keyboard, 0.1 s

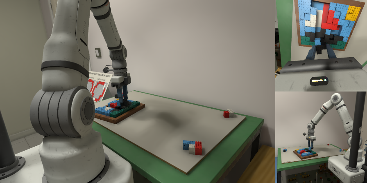R -94 268 831, 0 100 0, 42 0 91, 37. Base. Camera 363, -2 27 96, 100 8 0

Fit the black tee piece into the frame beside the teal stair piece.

> a7 f4 w2 e3 x10
